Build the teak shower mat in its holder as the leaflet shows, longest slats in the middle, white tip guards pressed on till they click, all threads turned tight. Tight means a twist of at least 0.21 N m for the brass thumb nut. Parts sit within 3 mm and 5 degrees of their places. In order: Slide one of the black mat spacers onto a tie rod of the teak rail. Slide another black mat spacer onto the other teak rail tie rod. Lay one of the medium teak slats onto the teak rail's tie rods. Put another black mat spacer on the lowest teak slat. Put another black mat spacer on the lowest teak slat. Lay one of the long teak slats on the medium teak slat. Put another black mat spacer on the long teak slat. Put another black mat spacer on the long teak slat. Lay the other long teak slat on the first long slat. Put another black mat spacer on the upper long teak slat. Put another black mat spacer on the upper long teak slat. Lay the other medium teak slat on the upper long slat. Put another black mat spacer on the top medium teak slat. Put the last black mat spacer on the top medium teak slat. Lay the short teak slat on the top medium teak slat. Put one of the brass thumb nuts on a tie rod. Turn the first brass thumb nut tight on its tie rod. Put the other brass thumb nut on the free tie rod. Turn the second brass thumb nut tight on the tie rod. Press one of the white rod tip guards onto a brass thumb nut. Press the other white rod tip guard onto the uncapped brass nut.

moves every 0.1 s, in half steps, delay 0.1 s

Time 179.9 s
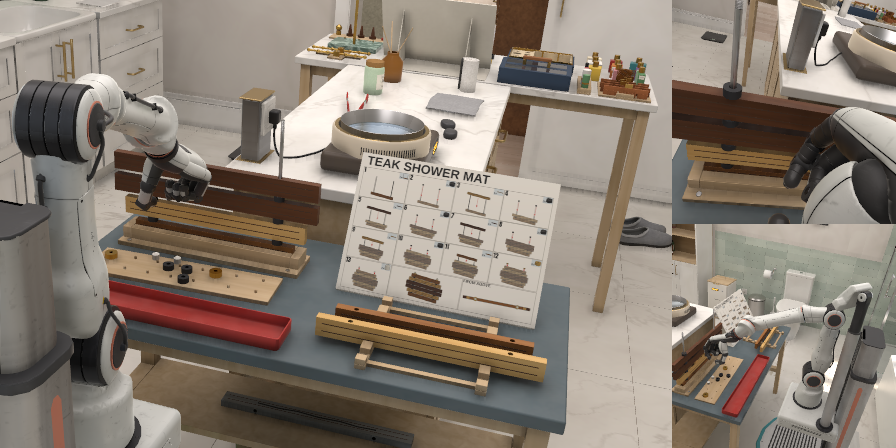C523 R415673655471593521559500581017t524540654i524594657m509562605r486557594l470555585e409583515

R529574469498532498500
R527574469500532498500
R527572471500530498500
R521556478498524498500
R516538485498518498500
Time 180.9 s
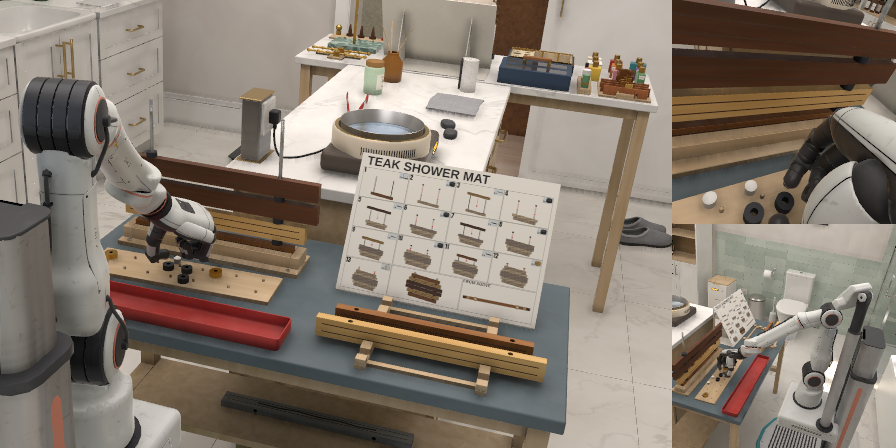C523 R424697646480594529583500556017t524540654i524594657m509562605r486557594l470555585e410583519

R511510505
R519522508
R523530509
R519530508
R513528505
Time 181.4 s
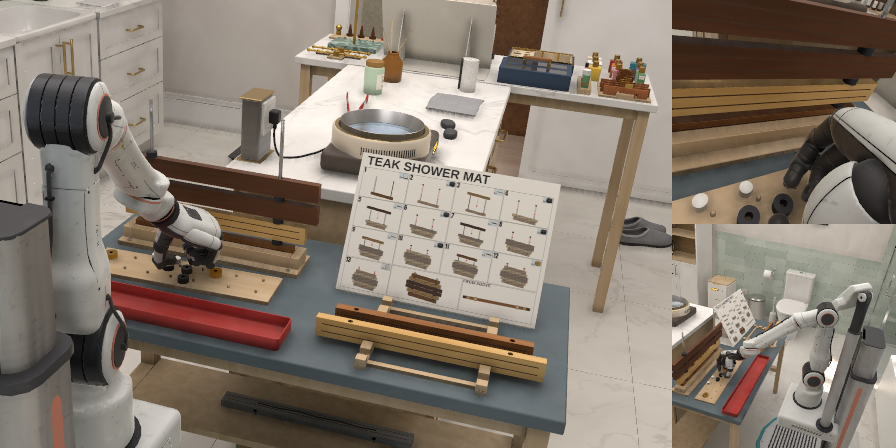C523 R428702648480594528583501556017t524540654i524594657m509562605r486557594l470555585e410583523

R506524501
R502514498
hold
hold
Rt500502501i500497500
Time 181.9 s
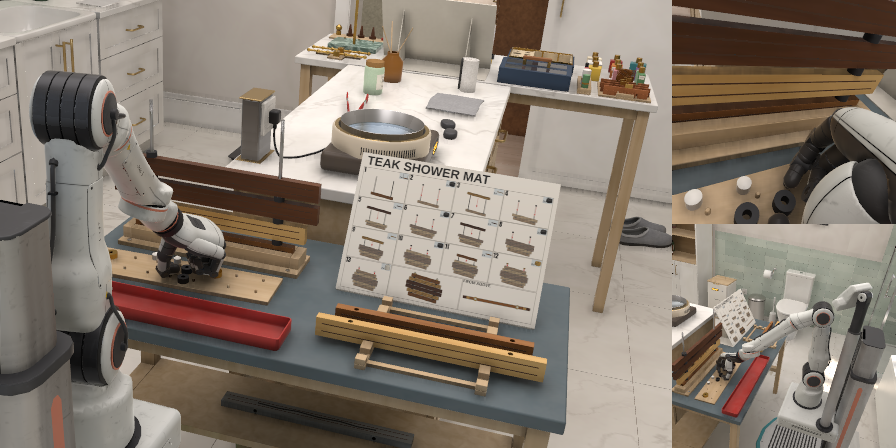C523 R429706649480594528583500556017t524540654i524594657m509562605r486557594l470555585e410583528

Rt500505500i500495500
Ri500495500
Ri501495500
Rt500502500i501494500
hold
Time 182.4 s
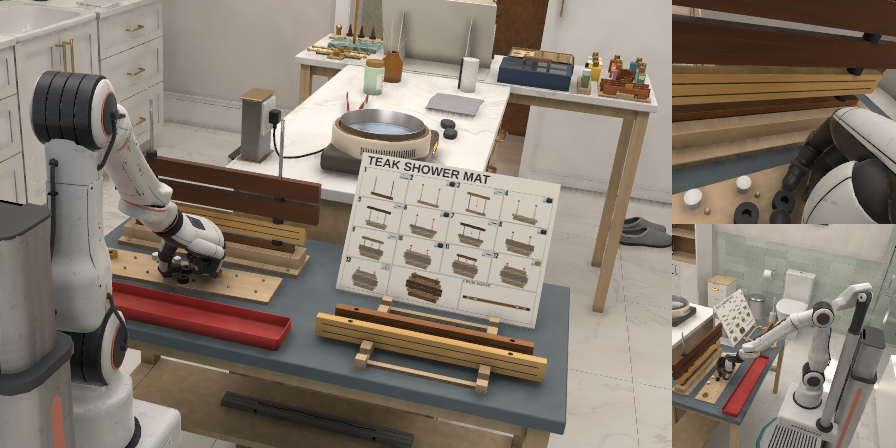C523 R429706649480594528583500556009t524545654i525588657m509562605r486557594l470555585e410583528

Rt500499500i500499499
Rt500500499i500498498r500500499
Rt500503498i500496497m500500496r500501496l501501497
Rt501505498i501495498r500500496l501501496
Rm500500495r500500496
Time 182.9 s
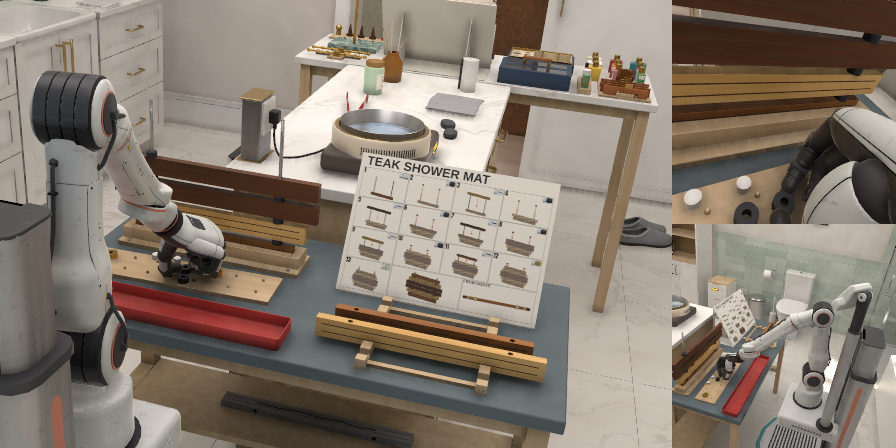C523 R429706649480594529583500556008t524545654i525585656m509562603r486557591l470556583e410583528

Rt501506499i501495499m500500495r500500496l501501496
Rr500500496
Rt500506498i501494498m500500496r500501496l501501497
Rt500506498m500500496r500501496l500501497
hold
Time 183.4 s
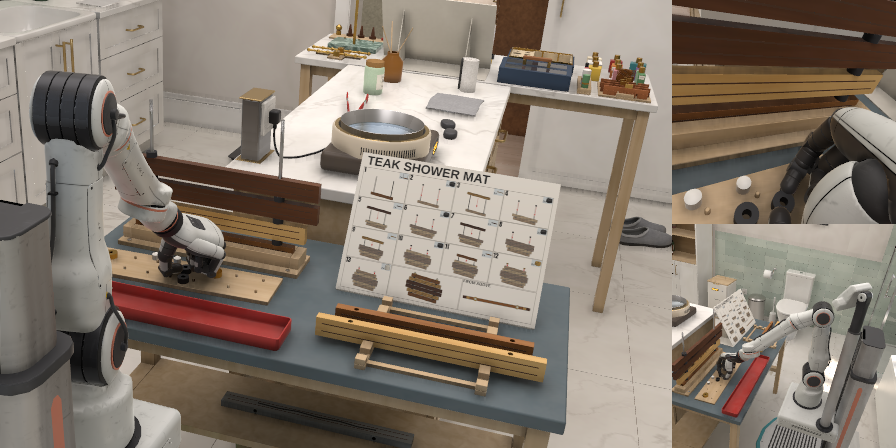C523 R429706649480594529583500556006t525546654i526584657m509562596r486558585l470557577e410583528

Rm500500496r499501496l500501497
R500500500
Rm500501497r499501497l500501497
hold
Rm500502498r500502499
hold
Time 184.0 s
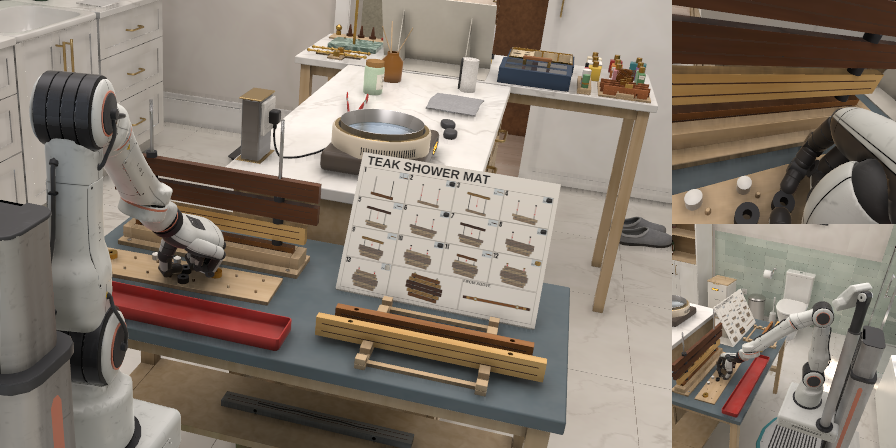C523 R429706649480594529583500556007t525546654i526584657m509564590r486559580l469559572e410583528

hold
R500484500r499502499
R502466500
R506450499500498500500
R513444499500494500500
R523442497500490500500
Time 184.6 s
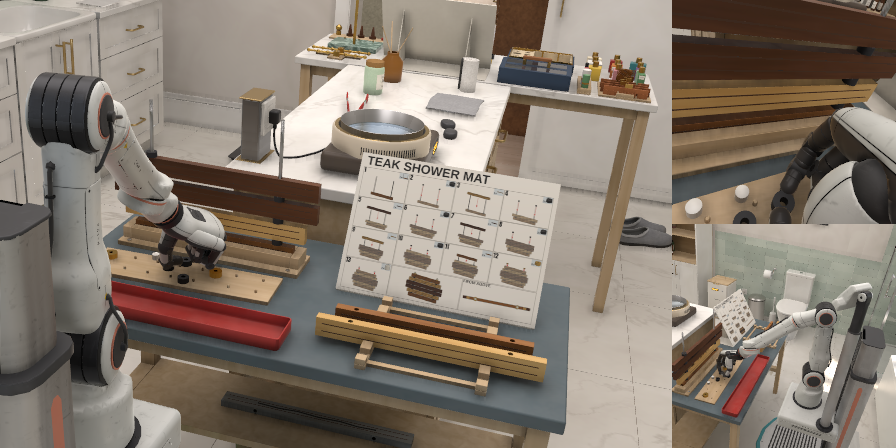C523 R429700649480594529582500557007t525546654i526584657m509564589r485561579l469559572e410583524

R529442496500488502500
R533442497500486502500
R536442495498484500500
R536442495500484498500
R534440495500484500500
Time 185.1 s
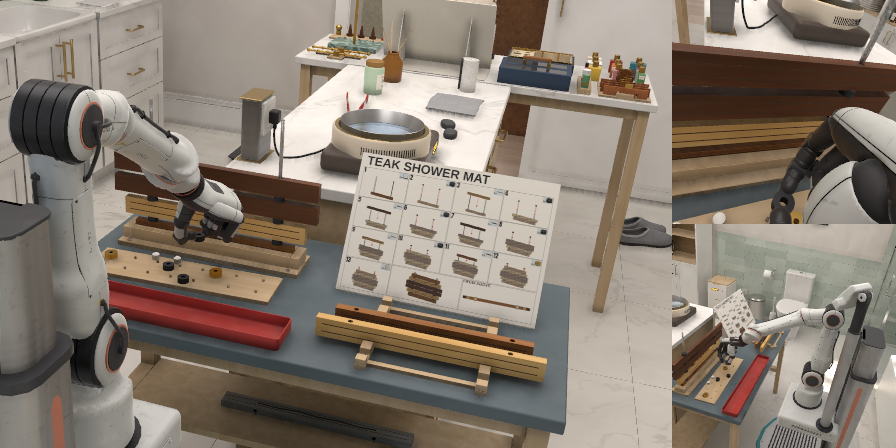C523 R437684648477594526576500566007t525546654i526584657m509564589r485561579l469559572e408583515

R538436496500484500500
R542428497500482500500
R544422497500480500500
R550414497500476500500
R554408495500474500500
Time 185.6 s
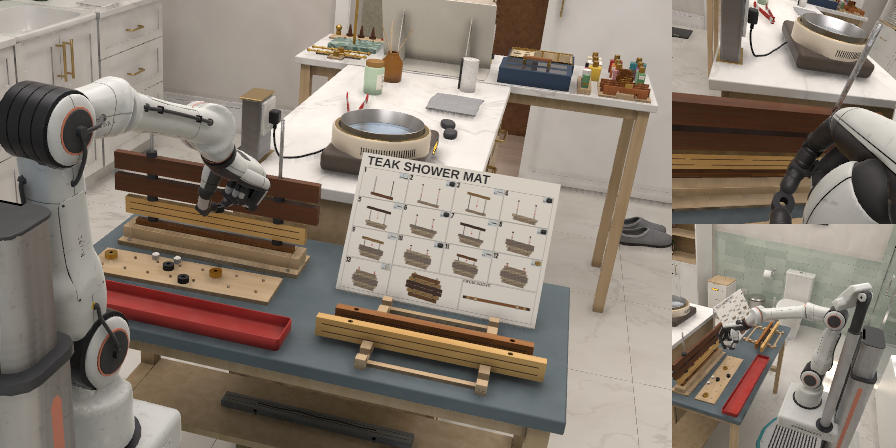C523 R447666647473594523564500577007t525546654i526584657m509564589r485561579l469559572e406583513

R557406494500476500500
R555406493498476500500
R554406495498476500500
R558408498500476500500
R556412504500476500500
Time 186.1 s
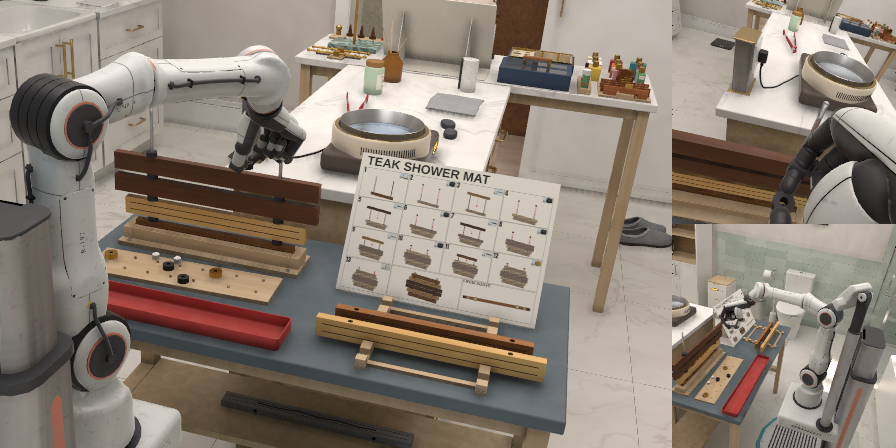C523 R462640645470594516545499589007t525546654i526584657m509564589r485561579l469559572e409583520

R552424513498478500500
R547444531498484500500
R539466545500488502500
R529484553
R523494556500498500500
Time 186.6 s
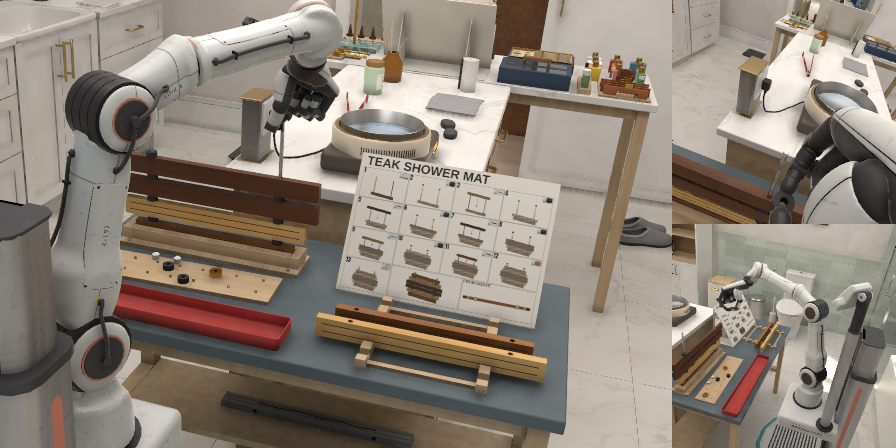C523 R475622650468594511528499596007t525546654i526584657m509564589r485561579l469559572e423585536

R518502559
R516506559500500500500
R514506550
R509504535
hold
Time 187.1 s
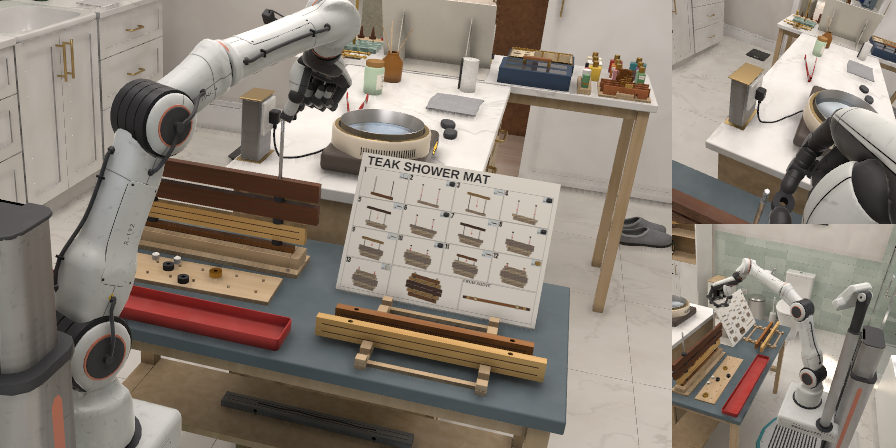C523 R480622666467594509527500596007t525546654i526584657m509564589r485561579l469559572e434591550

R500500502
hold
hold
R498498498
R494498499
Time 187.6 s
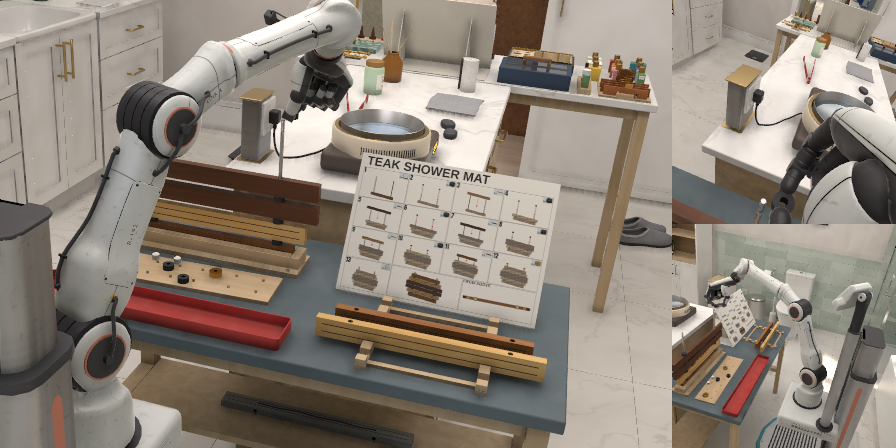C523 R481622668467594510527500596007t525546654i526584657m509564589r485561579l469559572e435592552

R489498502
R487498501
R489500502
R489500502
R489500502
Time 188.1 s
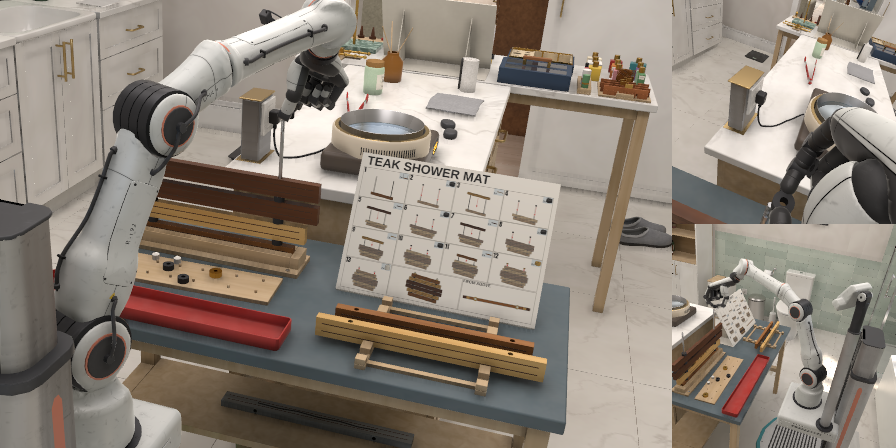C523 R478622669467594510527500596007t525546654i526584657m509564589r485561579l469559572e434591551

R490498500
R490500500
R492502500
R494506501
R498508498
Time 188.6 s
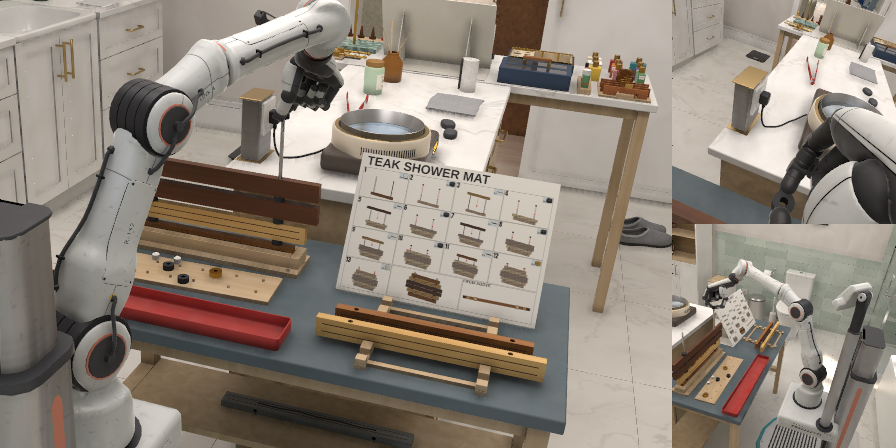C523 R476623670467594510527500596007t525546654i526584657m509564589r485561579l469559572e432591551

R498508498
R500508498
R498508498
R499508496
R498508498
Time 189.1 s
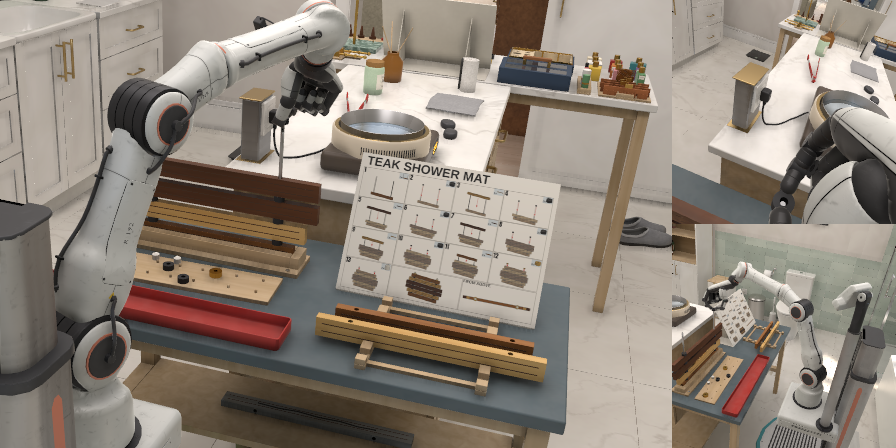C523 R476626670467594510527500596007t525546654i526584657m509564589r485561579l469559572e432590550

R500508498
R500508498
R500508498
R498510498
R498510498
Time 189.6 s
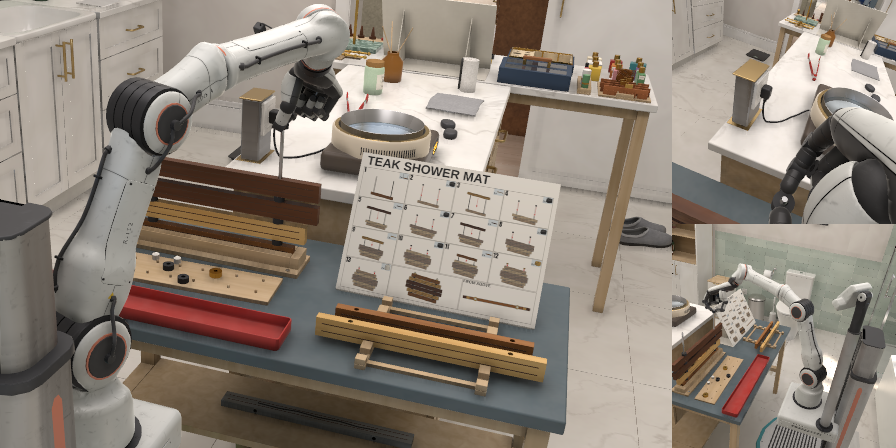C523 R476629670467594510527500596007t525546654i526584657m509564589r485561579l469559572e432590550

R498508498
R498508498
R498508498
R500502498
hold
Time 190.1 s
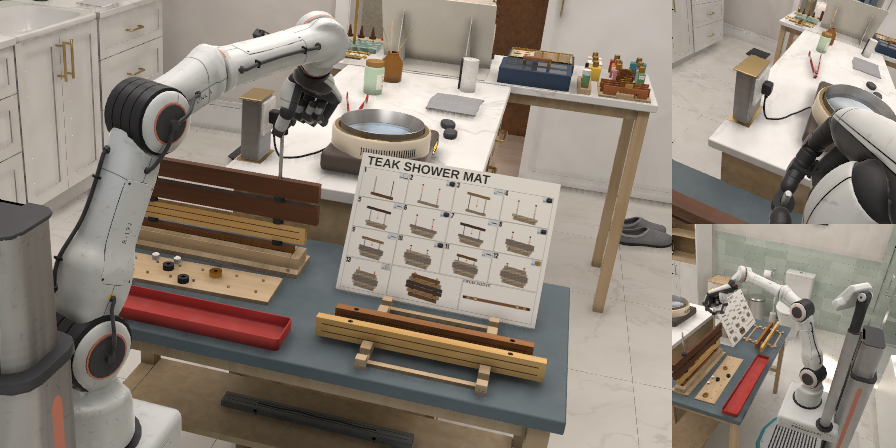C523 R476632670467594510527500596007t525546654i526584657m509564589r485561579l469559572e431590549

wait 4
R498498498
hold
hold
R499514496
R499534496
R498560498
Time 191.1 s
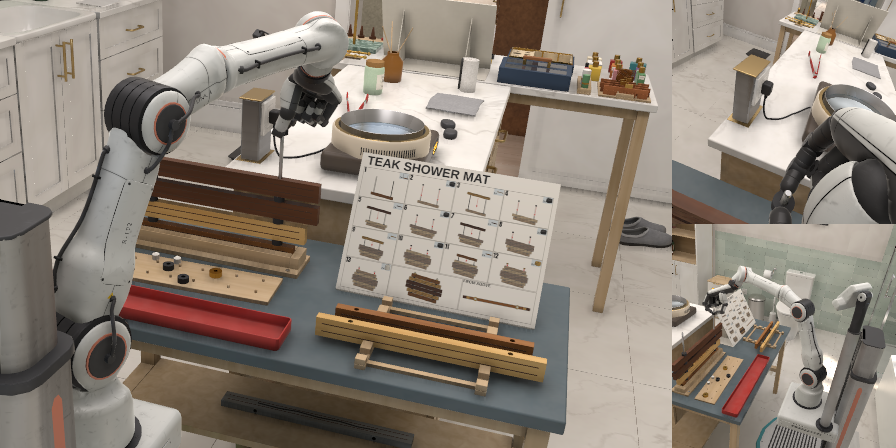C523 R476632669467594510527499596007t525546654i526584657m509564589r485561579l469559572e431589549

R498576498
R498578498
R500568498
R500550498
R498532498
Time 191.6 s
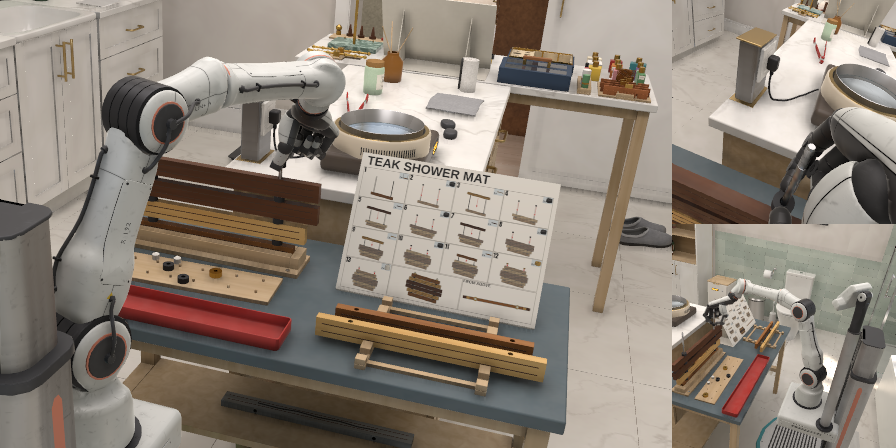C523 R476651670467594509527500596007t525546654i526584657m509564589r485561579l469559572e430589548

R499514496
hold
hold
hold
Rt500505498i500496499
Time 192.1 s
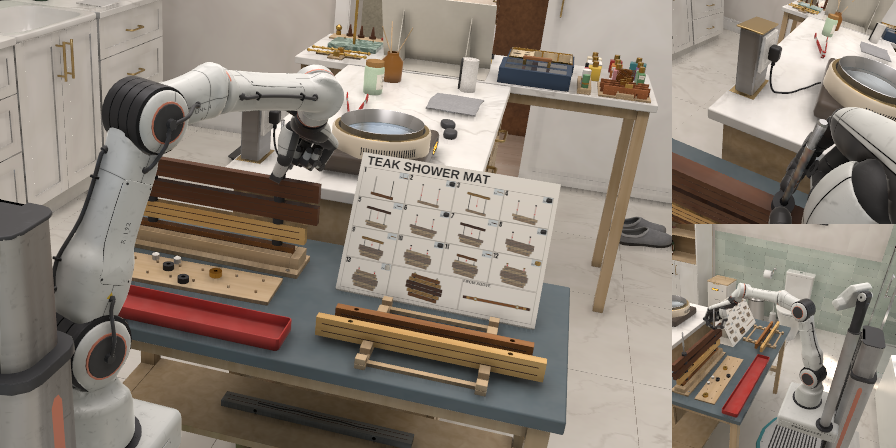C523 R476656669467594510527500596007t525546654i526584657m509564589r485561579l469559572e430589548

Rt500502499i500498499
Rt500499500i500501500l500500501
Rt500498500l500500501
Rt500498500i500502500l501500500
Rt500498500i500502500l501500500
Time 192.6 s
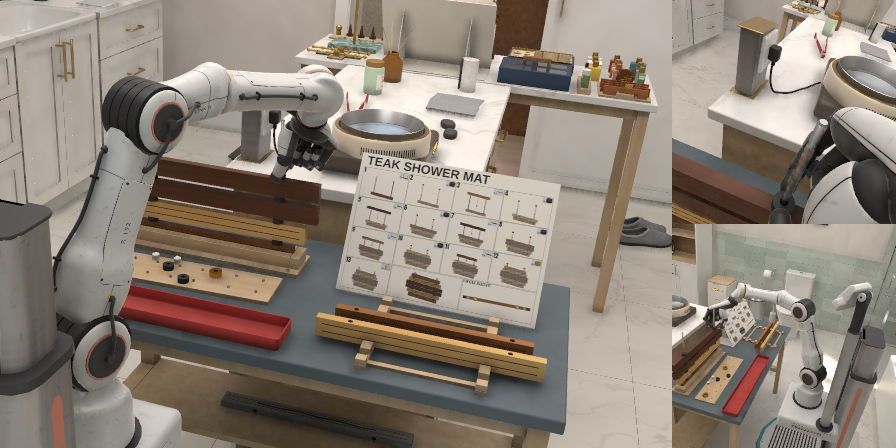C523 R476656669467594510527500596010t525544654i525586657m509564589r485561580l468559573e430589548

Rt500495500i499507499m500499503r500499502l501499501
Rt500496500m500499508r500500505l500500504
Rm500499508r500499506l500499505
Rm500500509r501495507l502496506
R502496498m500499508r500497508l501497507
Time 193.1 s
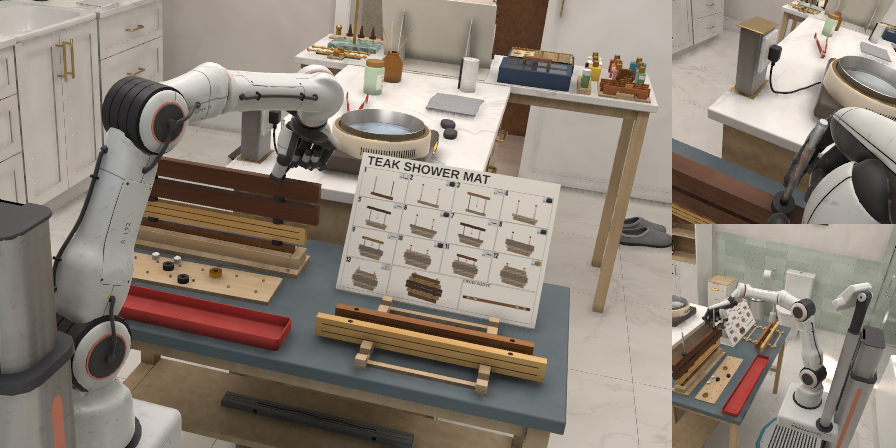C523 R476656669467594510527500596017t524539654i525593656m509563597r485560585l468558577e430589548

R513488495m500499507
R523478489r500500503l500501504
R524472475r500500502l501500502
R517474459r500500502
R500478433
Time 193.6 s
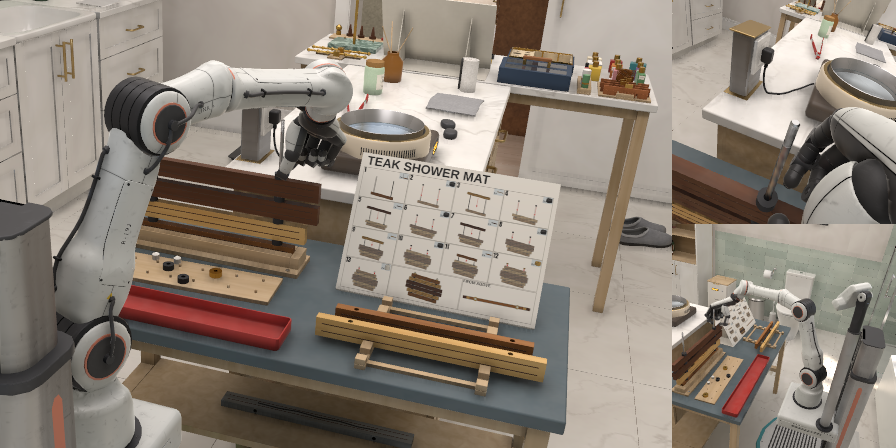C523 R480652666467594510527499596017t524539654i524593656m509562605r486557593l470556584e431589547

R486484413
R490486404499500496500
R504490405495498493500
R525494413494498489500
R543498425493498484500
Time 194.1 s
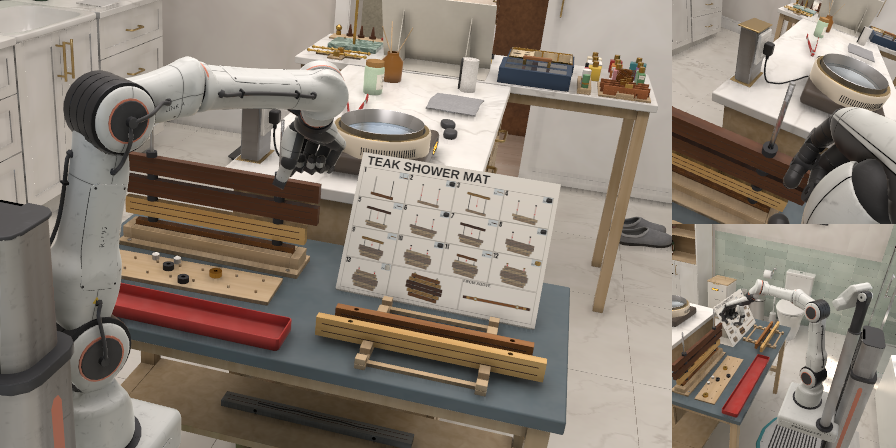C523 R480648643471595510528498596017t524539654i524593656m509562605r486557594l470556585e421584533

R541498443493498486500
R531500462494500490500
R514500481495500495500
R506500493
hold
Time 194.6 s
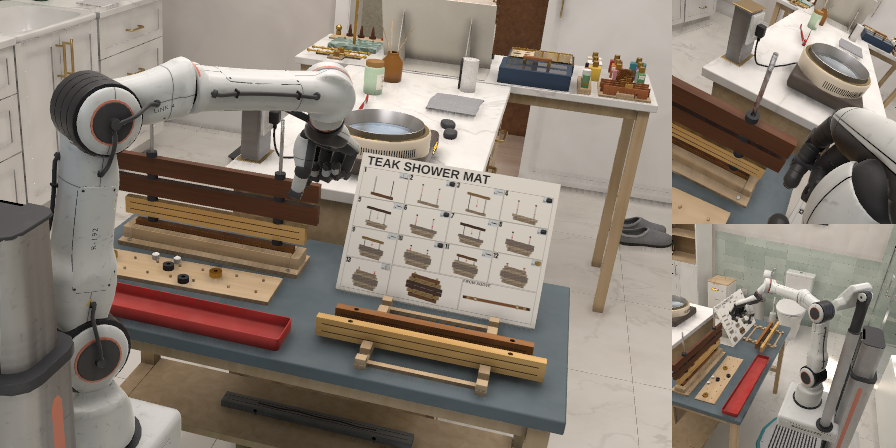C523 R488648631480598507528499596017t524539654i524593656m509562605r486557594l470556585e418583528

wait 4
R498500500
hold
hold
hold
Rt500499502i499502503m500500502
Rt500491511i498513514m499501516
Rt500476521i502532522m498513545
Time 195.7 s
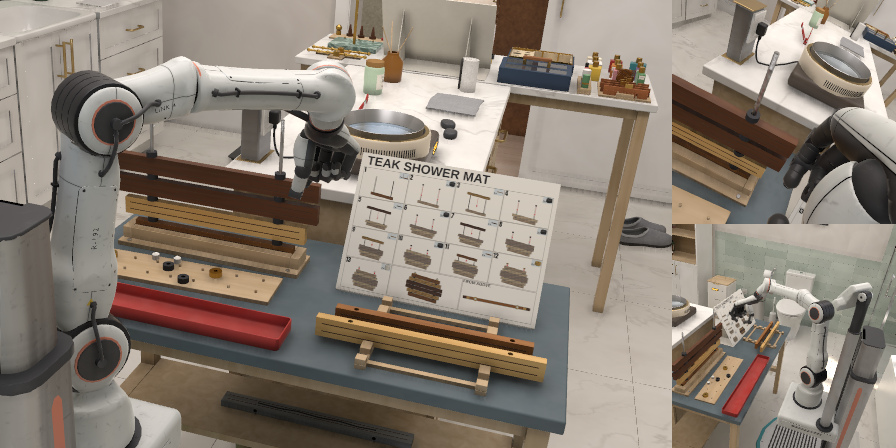C523 R488649632480598506527500596018t524539655i524594657m509562605r486557594l470556585e418583528

Rt501458519i508545516m496560566
Rt500458509i506535505m498579552
Rt497471499i507519498m502562522
Ri504507498m503533502
Rm503513499
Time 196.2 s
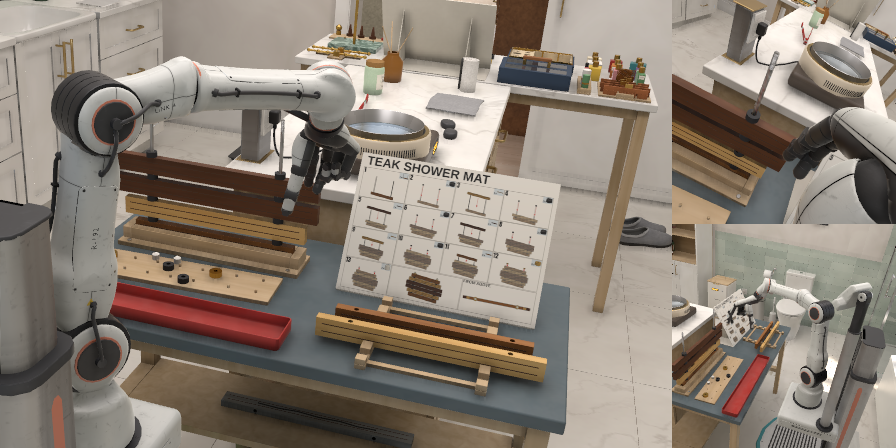C523 R488649632480598506527500596131t524489677i530645678m506636678r486557594l470556585e418583528

Rt499498500m501507500
hold
R500500498t500507502i500495501m500498500
R510504492500500498500t500515502i500488502m500491500
R523512480t500516501i500484501m500488500
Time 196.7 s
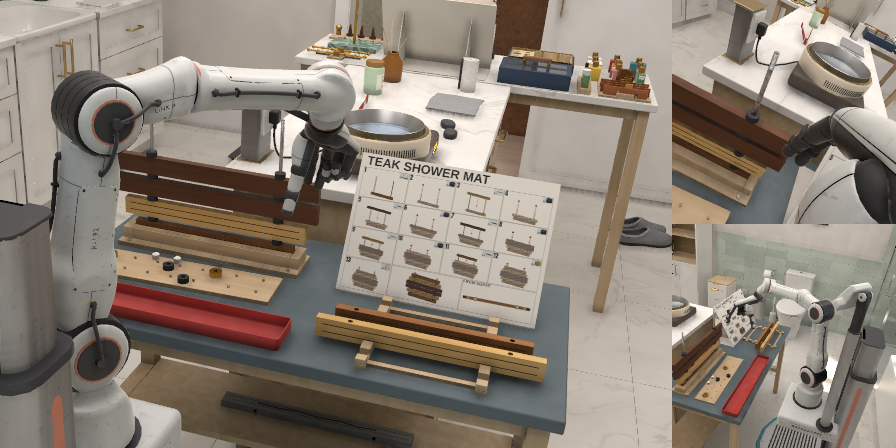C523 R488649631480598506527500596136t521485675i533647677m509649678r486557594l470556585e418583528

R540522466498500498500t500511500i500487500m500488500
R555530453499500496500t500510500i501490500m500488500
R566536443499500494500t500512500i501489500m500488500
R573538438498500491500t500512500i500488500m500488500
R575542437498500491500t500510500i500489500m500488500
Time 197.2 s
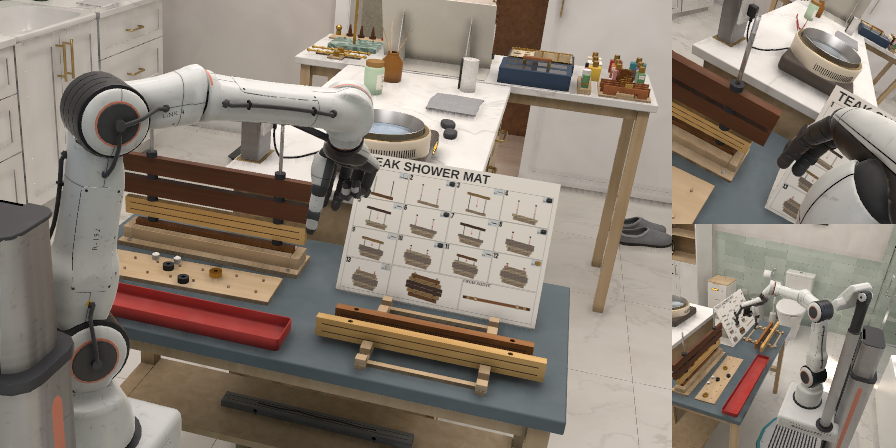C523 R501655621484599506527499596098t522508677i534625678m509629678r486557594l470556585e421584529

R576544435495500493500t500509500i500488500m500488500
R575542437495500493500t500509500i500488500m500488500
R575540437498500491500t500509500i500488500m500488500
R575540437498500491500t500509500i500488500m500488500
R575540437496500491500t500509500i500487500m500488500
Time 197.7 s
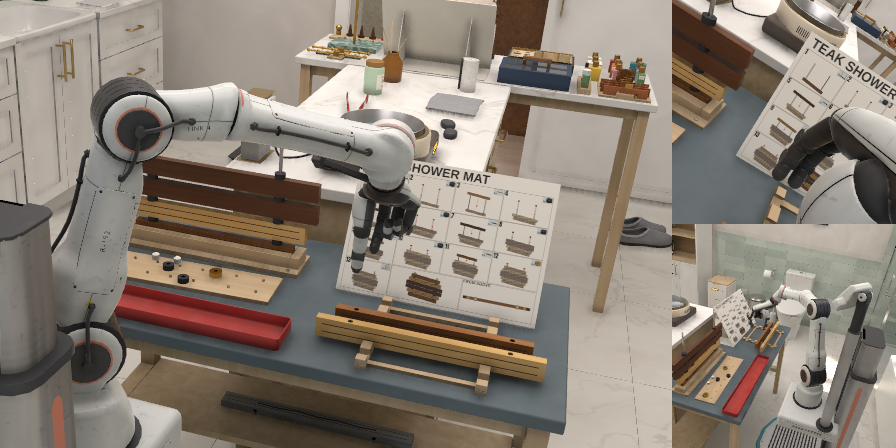C523 R522667604490599504527499596063t522523677i534606678m509609678r486557594l470556585e430585530

R575542438496500491500t500510500i500487500m500488500
R575542437498500491500t500510500i500494500m500488500
R571540438498502491500t500511500i500495500m500495500
R566536443498502491500t500506500m500495500
R550528458497500493500t500505500
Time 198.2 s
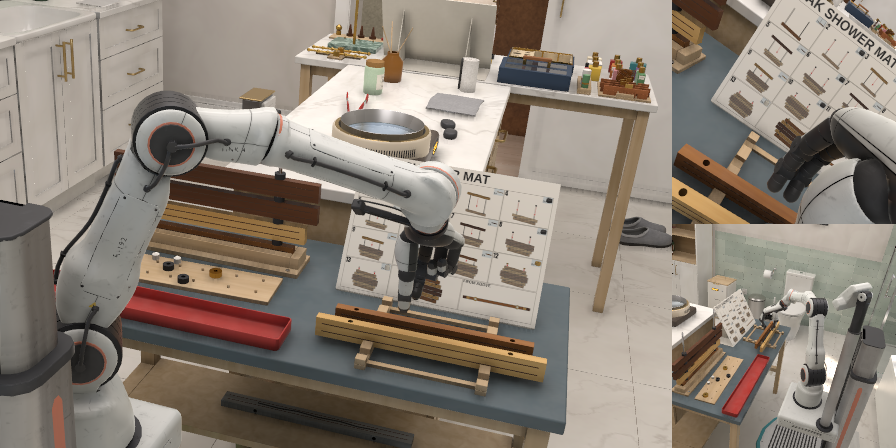C523 R543679586497600502527499596031t522538677i534590678m509591678r486557594l470556585e443589529

R535520469497500495500t500502499i500498499m500498499
R518508483t500507498i499497499m500497499r500500498l500500498
R505500495499500496500t499502500i500501500m500499500r500499500l501500500
Rm500500501r500500501l500500501
hold
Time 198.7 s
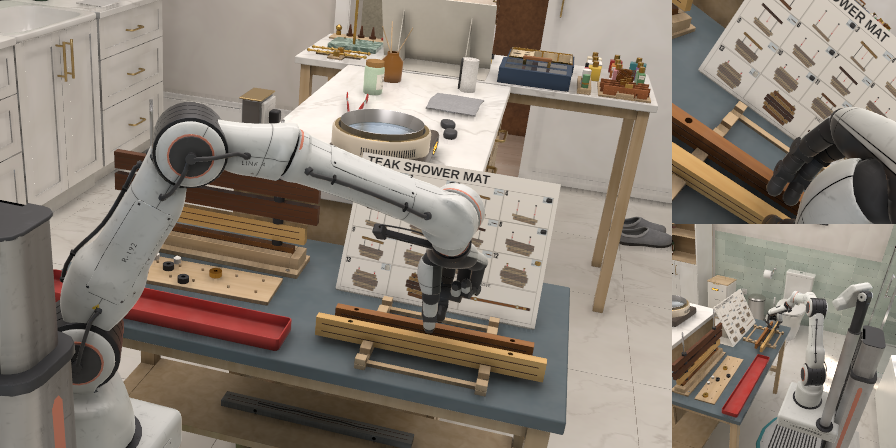C523 R552683579500600501527499596020t522546676i533586678m509587677r486557593l470556584e449592528

hold
hold
hold
R496496501
hold
hold
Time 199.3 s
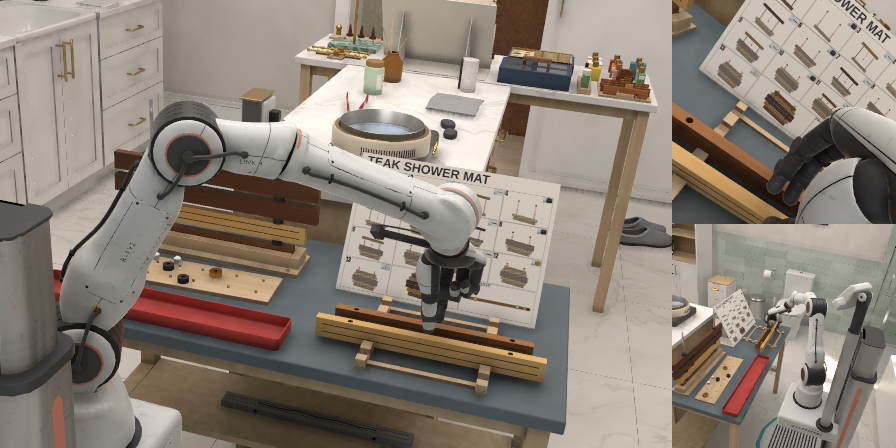C523 R551683579501600500527499596023t521544677i534588678m509588678r486557594l469556585e449592528

hold
R501510504
R501522506
R500530508
R500530508
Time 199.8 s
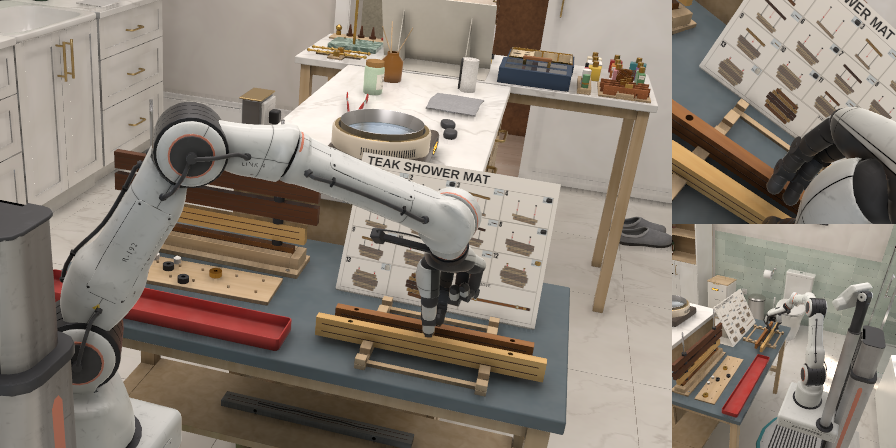C523 R551686580501600500527500596023t521544677i534588678m509588678r486557594l469556585e450592529

R501528506500500500500
R500522502
R498518500
R498518500
R498510500
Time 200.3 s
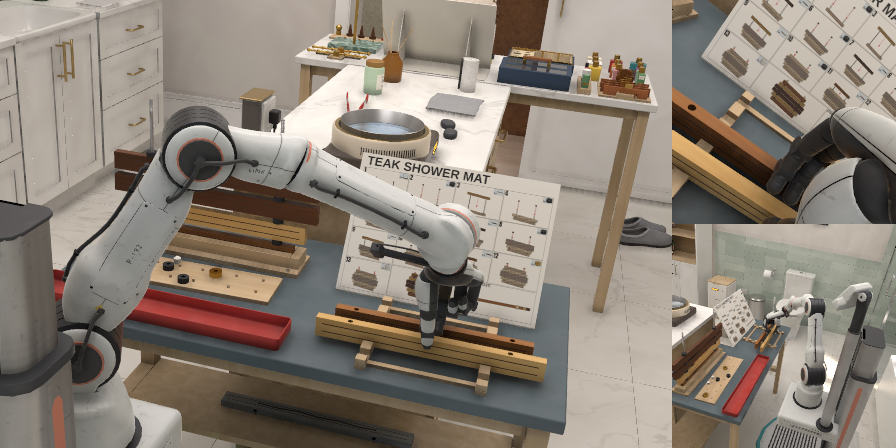C523 R552693581501600500527500596023t521544677i534588678m509588678r486557594l469556585e452594529

R498502500
hold
Rt500504500i500497500m500498500
Rt500506500i500495500m500496500
R498500500500500502500t500506500i500495500m500501500
Rt500502500i500495500
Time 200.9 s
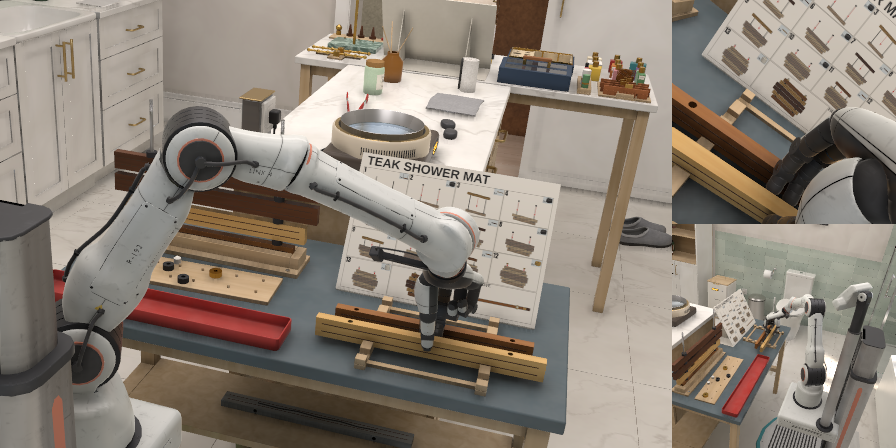C523 R552694581501600501527499596017t521548677i534586678m509586678r486557594l469556585e453594529

Rt501507498i499497499m500496499r500500499l501500499
Rt502520493i498490496m499489496r500500496l501500496
Rt504532487i497484493m499484493
Rt504535485i497483493m499484492r500500496l501501496
Rt504534486i497482494m499484493r500500496l501501496
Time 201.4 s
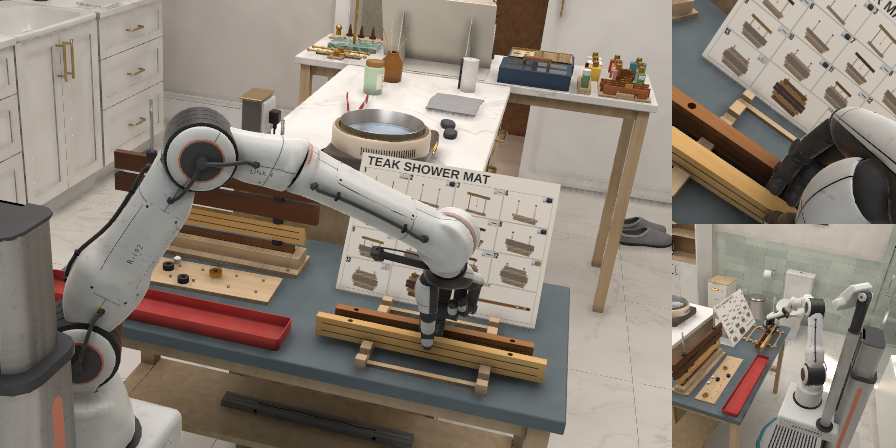C523 R552694581500600501527499596012t521551676i534584678m509584677r486557591l470556582e453594529

Rr500500496
Ri497482493r500501496l500501497
Rr500501496l500501497
hold
R498498500r500501496l500501497
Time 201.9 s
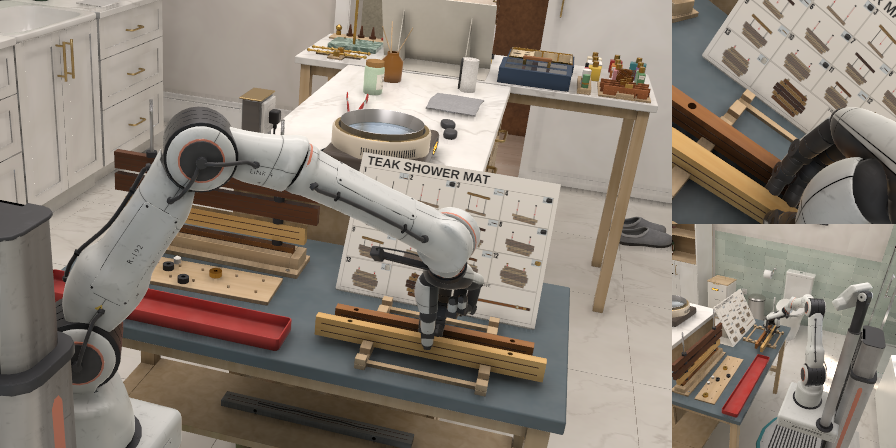C523 R552694581500600501527499596012t521551676i534584678m508584677r486558585l470557577e453594529

R498486500
R498470500
R500454500r499502498l500501498
R498444502
R490430506
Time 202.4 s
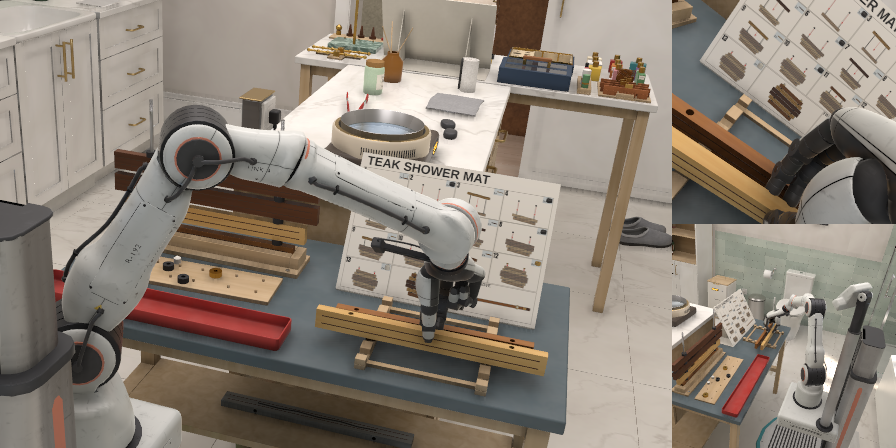C523 R552689581500600501527499596012t521551676i534584678m508584677r486559581l469559573e451593529

R478418516
R456424531
R437434546
R423444555
R420448558
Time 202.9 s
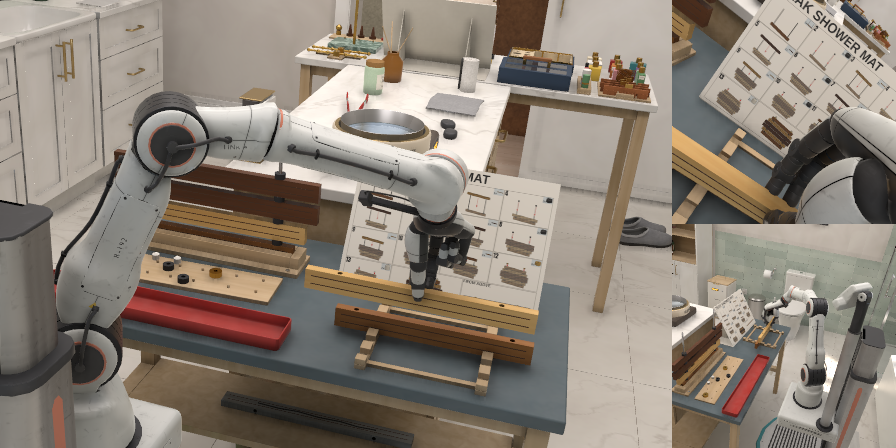C523 R543671588501600501527499596012t521551676i534584678m508584677r486560580l469559572e441588529

R417448560
R420450558
R420450558
R418450558
R419448560
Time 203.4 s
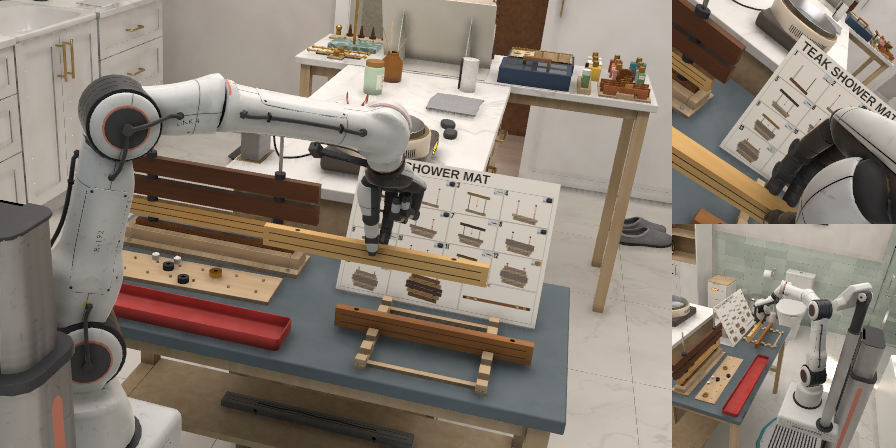C523 R522658604501600500527500596012t521551676i534584678m508584677r486560580l469559572e424584528

R420448558
R420448558
R420450558
R420450558
R420450558
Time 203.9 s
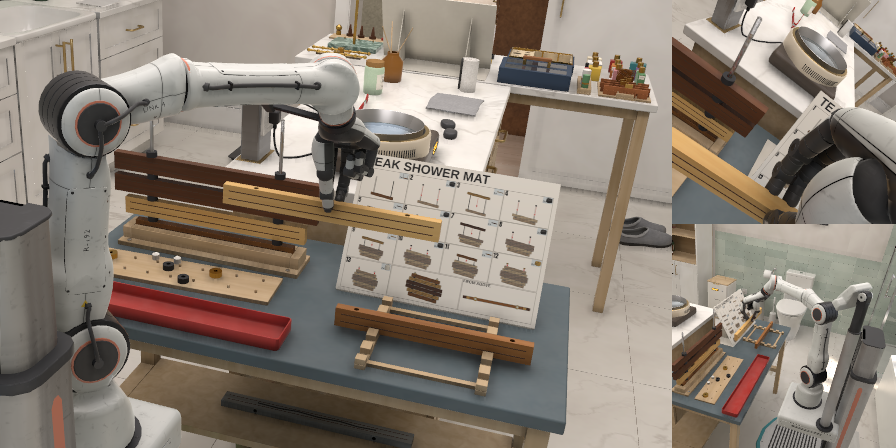C523 R500644620500600500527500596012t521551676i534584678m508584677r486560580l469559572e414583525

R422448559
R420450558
R420450558
R420450556
R420450556
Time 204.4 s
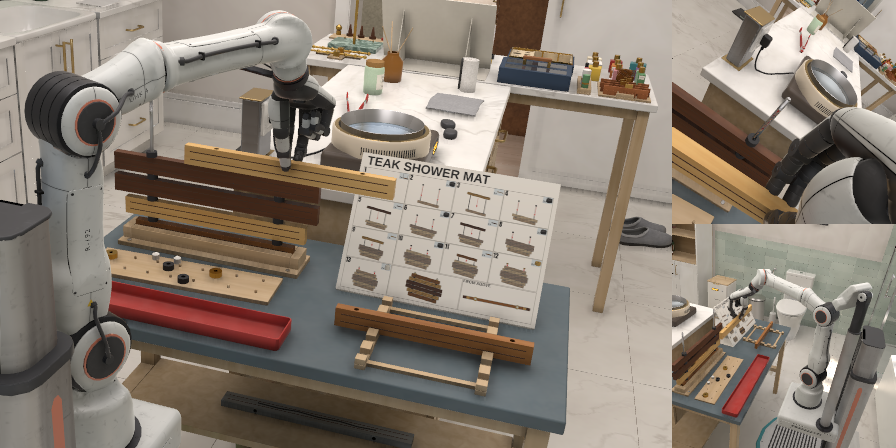C523 R479631637500600500527500596012t521551676i534584678m508584677r486560580l469559572e411583523

R422450559
R420450558
R420450558
R420450556
R422450559
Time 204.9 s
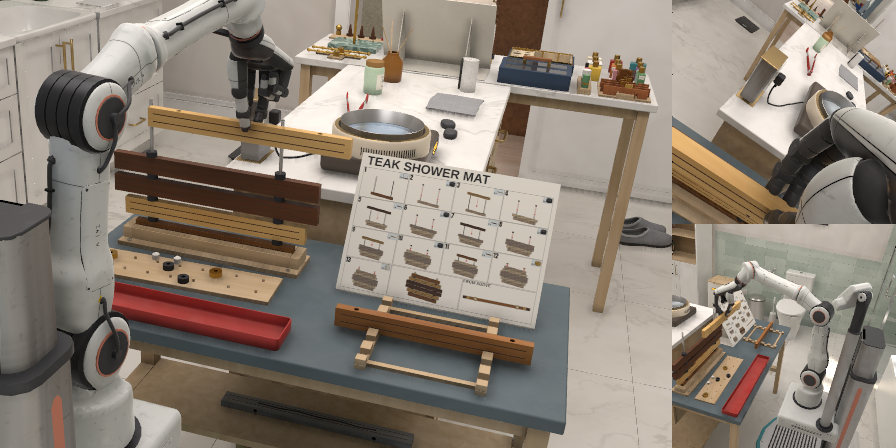C523 R457618653500600500527500596012t521551676i534584678m508584677r486560580l469559572e413583529

R427454562
R438460566
R460474569
R481488568
R498498557
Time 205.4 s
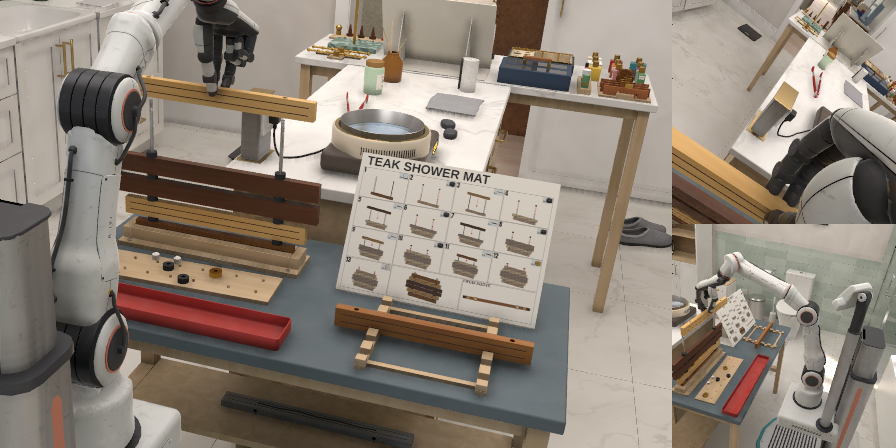C523 R440607671500600500527500596012t521551676i534584678m508584677r486560580l469559572e415586546

R505500542
R506500520
R503498505
hold
R501496496
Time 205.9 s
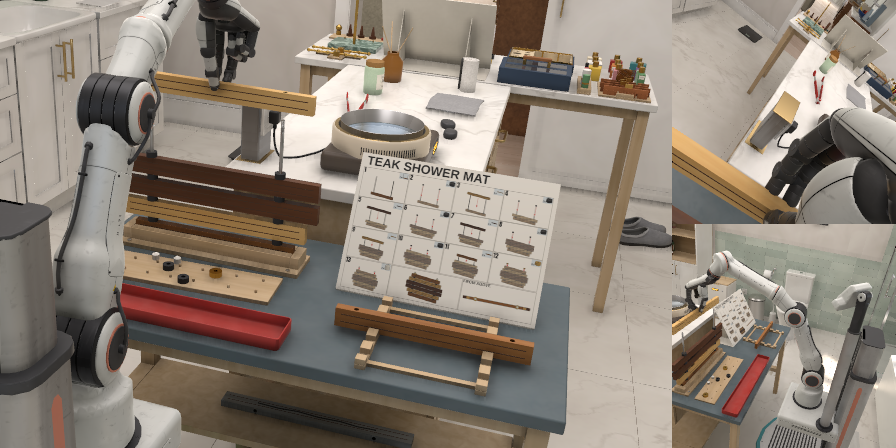C523 R440608681499600500527500596012t521551676i534584678m508584677r486560580l469559572e418590557

hold
R501500494502498498500
R499504494
R498504491
R498506491
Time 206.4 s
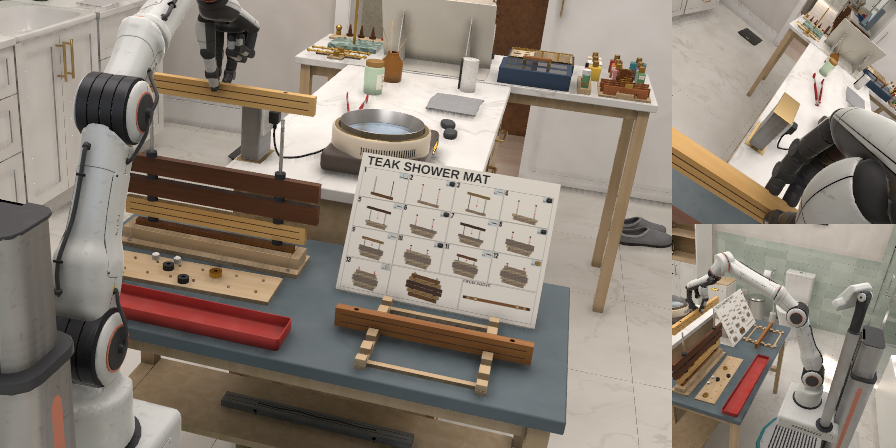C523 R440608680500600501526499597012t521551676i534584678m508584677r486560580l469559572e417589555

R498506491500500498500i496482493r500501499
R498506491
R497506493500502498500
R499506496500504500500
R501506496
